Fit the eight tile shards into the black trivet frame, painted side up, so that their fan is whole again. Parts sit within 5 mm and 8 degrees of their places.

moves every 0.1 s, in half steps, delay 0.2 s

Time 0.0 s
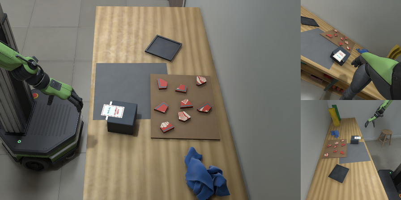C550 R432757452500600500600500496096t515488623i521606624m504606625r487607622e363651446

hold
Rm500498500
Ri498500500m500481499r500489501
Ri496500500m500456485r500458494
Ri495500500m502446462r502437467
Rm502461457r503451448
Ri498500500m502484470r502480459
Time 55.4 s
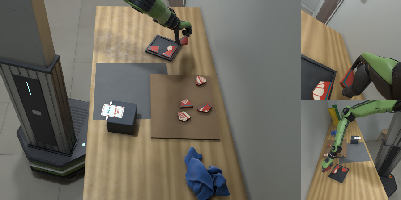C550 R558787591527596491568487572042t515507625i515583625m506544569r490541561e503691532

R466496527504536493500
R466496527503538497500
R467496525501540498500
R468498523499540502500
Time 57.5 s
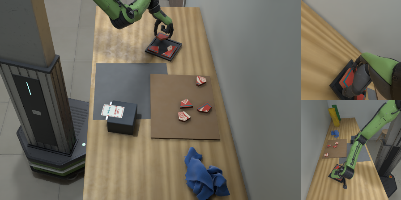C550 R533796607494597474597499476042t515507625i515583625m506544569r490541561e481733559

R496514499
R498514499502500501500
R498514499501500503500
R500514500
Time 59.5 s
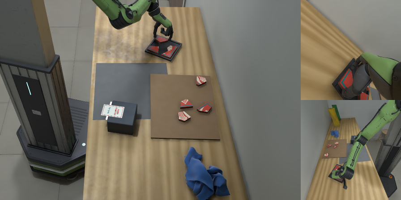C550 R533799607493597476597501476045t515506625i515586625m506544570r490541561e480734559

R500470500494500498500r500500502
R500480500m500500501
hold
hold
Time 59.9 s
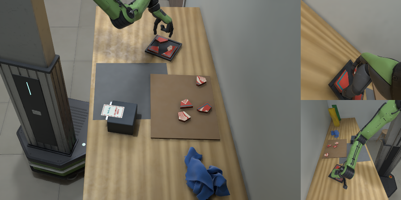C550 R533793607494596472597499476044t515506625i515587625m506544573r490540566e481733559

hold
B500500497
B500500488
B500500474
R501500498 B500500459
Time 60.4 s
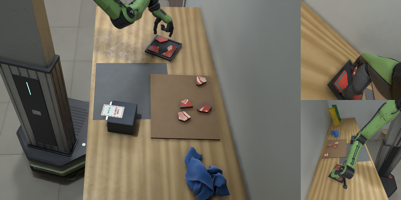C550 R533793607494596472597499476044t515506625i515587625m506544574r490540566e482733559

B500500446
B500500436
R501500498 B500500429
B500500424
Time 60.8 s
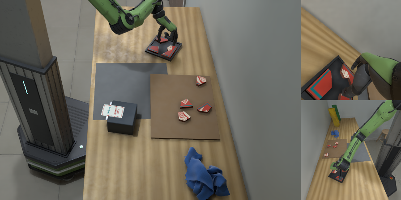C550 R537793591491596473594499466044t515506625i515587625m506544574r490540566e482732549

B500500421
B500500422
B500500425
B500500431
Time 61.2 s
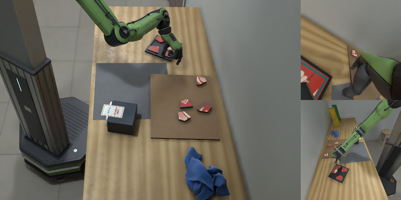C550 R541793553485596476583499444044t515506625i515587625m506544574r490540566e478732528

B500500439
B500500451
B500500463
R499498502 B500500477
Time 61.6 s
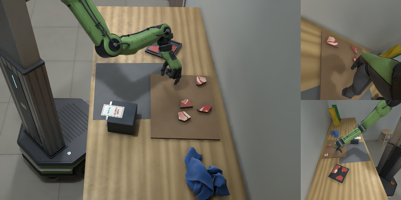C550 R538793525481596479572499431044t515506625i515587625m506544574r490540566e470732509

hold
R501498504
hold
hold
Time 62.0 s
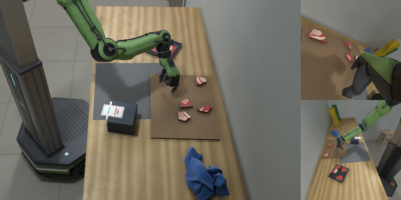C550 R535793514480596480567499426044t515506625i515587625m506544574r490540566e466733503

hold
R501498498i501499500
R510490495498504499500t500508500i501495500
R523478488496510499500t500509500i500495500
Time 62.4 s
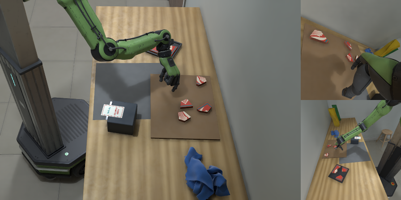C550 R536793515480596480567499426044t515506625i515587625m506544574r490540566e466733503

R538470478496518499500t500503500i500495500
R549466469496522499500t500502500i500495500
R557466457496526501500t500499500i500498500
R560466449497530501500t500504500i500496500m500500498r500500498
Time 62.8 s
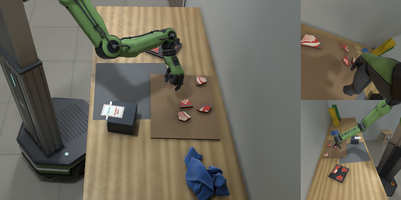C550 R541788511478596480560497420035t515513625i515581625m506544574r490540566e470731505

R554470448500528500500t500499500i500499500m500499500r500501500
R545472449502526501500t500504500i500495500m500500499r500500499
R533478456502520501500t500501500i499500500m500500501r500500501
R523482465503516499500i500501500
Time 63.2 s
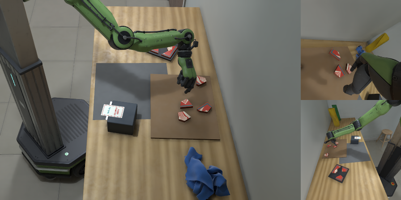C550 R552783503474595483545497411031t515514625i515578625m506544573r490540565e482724511

R516486476503512499500i500502500
R509490484
R504494493500502500500
R501498498
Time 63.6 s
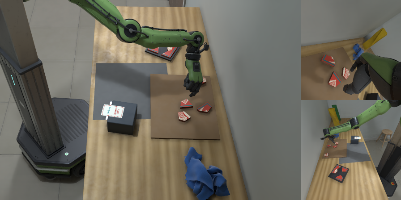C550 R557779495472595489534499406030t515516625i515578625m506544574r490540566e489717515

hold
R500500500500500500500
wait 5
R498500499
hold
hold
R500498500
hold
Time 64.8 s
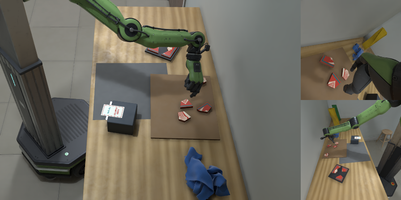C550 R558778494472595490533499405030t515516625i515578625m506544574r490540566e490716515

R500504500
R500518500e500518500
R500534500e500536500
R500548500e500546500
R502552501e499546502
R499552502e499546502
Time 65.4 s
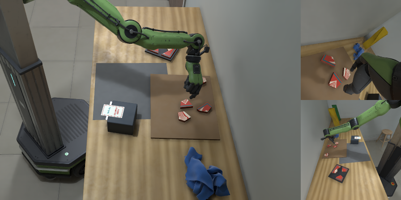C550 R558781494472596490533499405030t515516625i515578625m506544574r490540566e490719515

R499544502e500546500
R500528500e501536498
hold
hold
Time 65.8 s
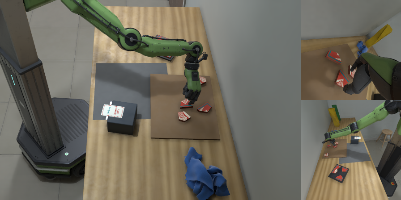C550 R558792494472596490533500405030t515516625i515578625m506544574r490540566e490729515

hold
hold
hold
R497504501
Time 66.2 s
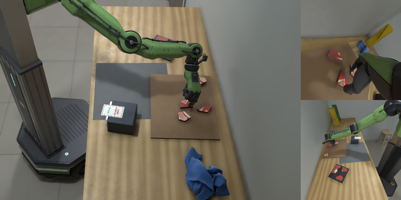C550 R558794494472596490533499405030t515516625i515578625m506544574r490540566e490731515

R495508503500502500500
R495516503
R496524501501500498500
R498526499501500496500
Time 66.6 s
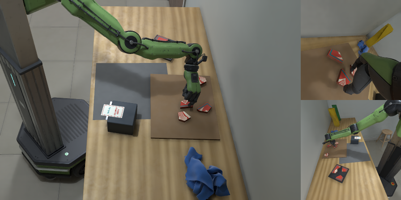C550 R557795494472595490532499405030t515516625i515578625m506544574r490540566e490731515

R500524500501500496500
R500518500
R500512500501500498500
R500506500
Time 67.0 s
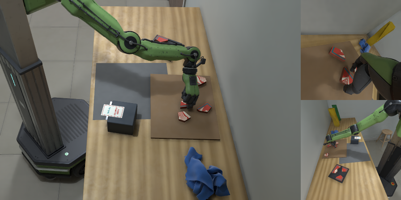C550 R557799494474596491532500405030t515516625i515578625m506544574r490540566e489733516

hold
R500500500500500500500
R500500500t500505500i500496500
Ri500495500
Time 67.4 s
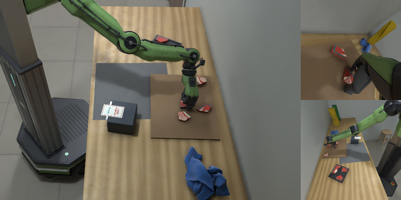C550 R557801494475596491532500405030t515516625i515578625m506544574r490540566e489733516

Rt500505500i500495500
Rt500505500i500495500
Rt500505500i500499500
Rt500503499i500497499
Rt500504499i500495499m500500498r500500498
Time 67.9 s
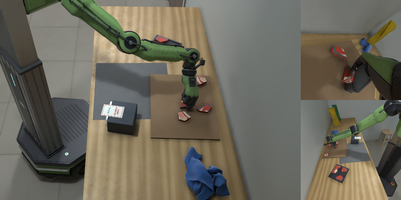C550 R557801494475596492532500405023t515520625i515573626m506544574r490540566e489733516

R500496500t500505499i500493499m500500497r500500497
R500488500499500502500i501494499m500500497r500500497
R500480500499500504500m500500497r500500497
R499474502497500503500m500500497r500501498
R501470503497500503500
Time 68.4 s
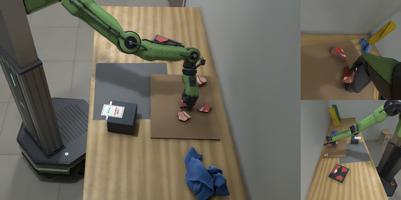C550 R557800494474596491532500405023t515520625i515572625m506544571r490540563e489733516

R500470500497500503500
R500480500499500504500
hold
hold
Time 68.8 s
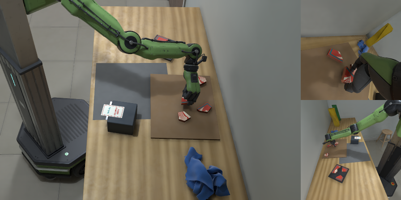C550 R557795494472596490532499405023t515520625i515572625m506544568r490541561e490732515

R500498500
hold
B500500508
B500500522
R501500504 B500500540
B500500555
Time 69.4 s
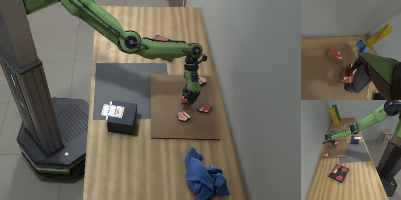C550 R557794494471595490532499405023t515520625i515572625m506544568r490541561e490731515

R498498506 B500500566
R499498504 B500500572
B500500574
B500500573
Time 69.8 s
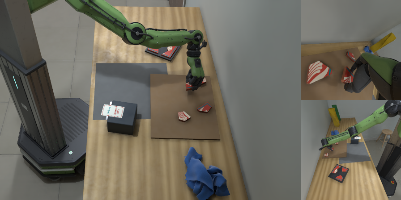C550 R564794521473595486546500411023t515520625i515572625m506544568r490541561e495731531

B500500567
Rt502505499i500496500r500500499 B500500557
B500500543
B500500527
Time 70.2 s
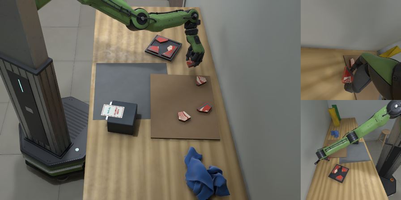C550 R568794559477595480563499422023t515520625i515572625m506544568r490541561e498731555

R501500496 B500500511
R502500494
Rt499505500
hold
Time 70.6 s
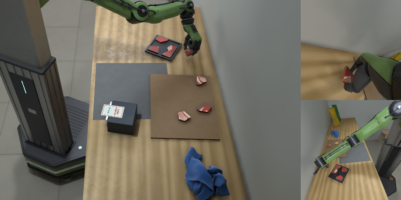C550 R566794576479595478570499428022t516521624i515573626m506544568r490541560e497731565

hold
hold
R499498502498494499500
R501496504499486497500
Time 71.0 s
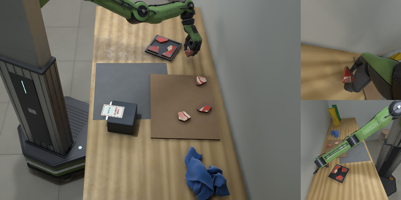C550 R567794575478595478570499428022t516521625i515573626m506544568r490541560e497731565

R500492506497480497500
R499490510495474494500
R498488512495468494500
R498488514494464494500
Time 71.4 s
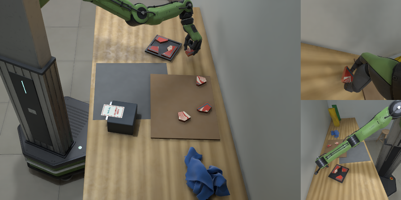C550 R567793575481595476574498433022t516521625i515573626m506544568r490541560e497733562

R496486513494462494500
R494488513494460492500
R493488515494462492500
R493488515494462492500
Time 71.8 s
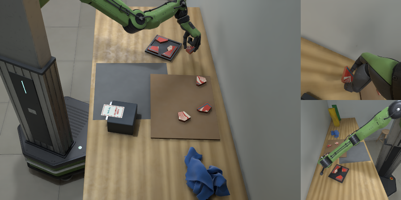C550 R567790578493594468589491455022t516521625i515573626m506544568r490541560e494736553

R493490515494462494500
R491492516494462494500
R489492515496462492500
R488494517496462492500
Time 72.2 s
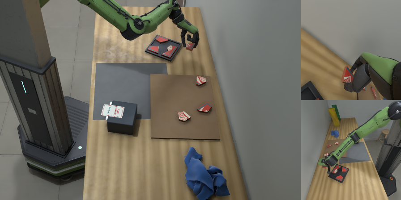C550 R566788580508593464597485482022t516521625i515573626m506544568r490541560e493736543

R488496517495462494500
R486498517495462494500
R486498517495460494500
R485500516495460494500
